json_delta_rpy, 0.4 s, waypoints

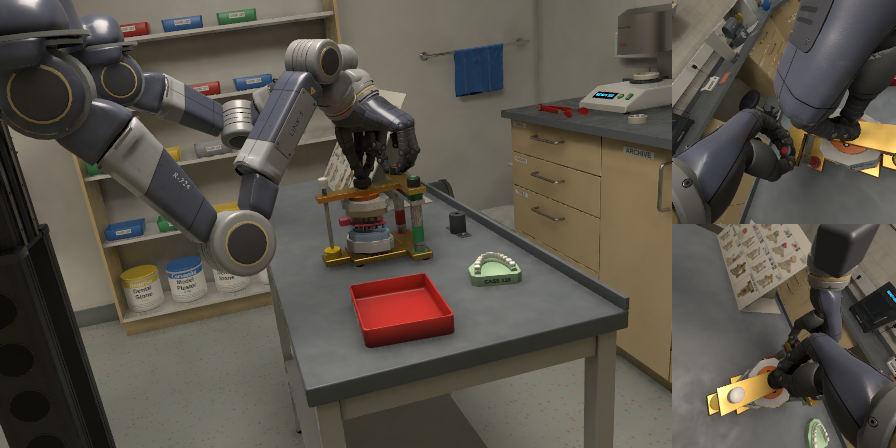R 501 12 167, 1 1 -100, 72 70 1, 0, tips 14 45 123, 22 48 125, 5 48 124, -10 43 56, -22 42 51. L 581 64 153, 0 0 -100, -69 72 0, 15, tips 16 -32 124, 25 -62 126, 6 -62 125, -10 -40 64, -21 -39 57. Base. Camera 285 -940 393, 16 94 -31, 97 -21 -13

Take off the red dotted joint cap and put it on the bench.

{"right": {"position": {"x": 0.6, "y": -2.0, "z": -12.7}, "rotation": {"roll": -0.7, "pitch": 0.8, "yaw": -0.1}, "thumb": {"thumb_x": 5.5, "thumb_y": 29.9, "thumb_z": -16.4}, "index": {"index_x": -2.9, "index_y": -15.2, "index_z": -7.6}, "middle": {"middle_x": -0.6, "middle_y": -13.3, "middle_z": -8.4}, "ring": {"ring_x": -0.7, "ring_y": -0.3, "ring_z": 0.4}, "little": {"little_x": 0.5, "little_y": -0.1, "little_z": 0.5}}, "left": {"position": {"x": 0.7, "y": -0.1, "z": 6.0}, "rotation": {"roll": 0.1, "pitch": 0.2, "yaw": -0.1}, "grip": 0.00, "thumb": {"thumb_x": 4.0, "thumb_y": -33.0, "thumb_z": -15.0}, "index": {"index_x": -4.0, "index_y": 20.0, "index_z": -8.0}, "middle": {"middle_x": -1.0, "middle_y": 18.0, "middle_z": -8.0}, "ring": {"ring_x": 0.1, "ring_y": 0.0, "ring_z": -4.7}, "little": {"little_x": 0.3, "little_y": 0.3, "little_z": -2.9}}, "base": {"forward": -0.1, "left": -0.1, "turn_left": 0.0}}
